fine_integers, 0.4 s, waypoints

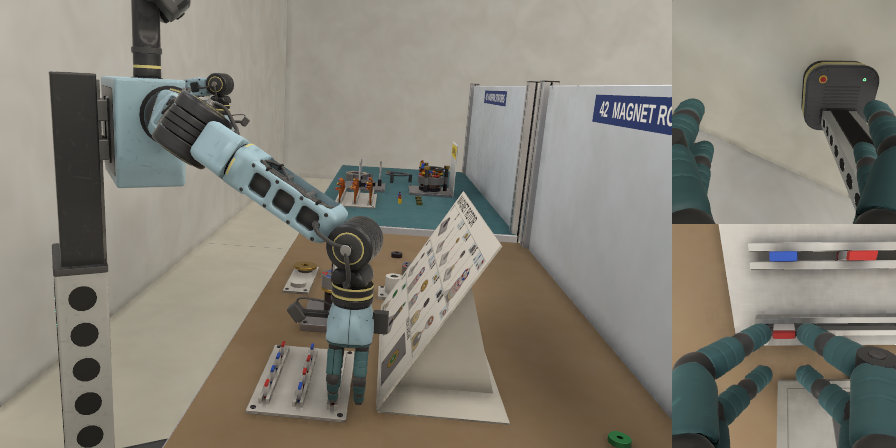R 216 -721 882, 0 0 -100, 52 86 0, 18, tips 19 -17 131, 19 17 131, -19 17 131, -19 -17 131. L 310 349 1076, 0 0 -100, 0 -100 0, 112, tips 19 66 131, 19 -66 131, -19 -66 131, -19 66 131. Base. Camera -156 -1408 1314, 43 87 -23, 90 -43 5
21635,-72103,88204,-8395,-30271,8,1783,1878,-1683,13097,1857,1720,13097,-1857,1733,13073,-1857,-1740,13069,30950,34939,107631,-31392,-3,7,11170,1857,6610,13105,1857,-6606,13105,-1857,-6606,13105,-1857,6613,13102,0,0,0

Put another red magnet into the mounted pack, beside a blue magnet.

21631,-72106,88206,-8396,-30269,8,0,1878,-1581,13110,1857,1641,13114,-1857,1228,13070,-1857,-1235,13067,30949,34919,107638,-31389,-3,8,11170,1857,6610,13105,1857,-6606,13105,-1857,-6606,13105,-1857,6613,13102,-6,-12,0
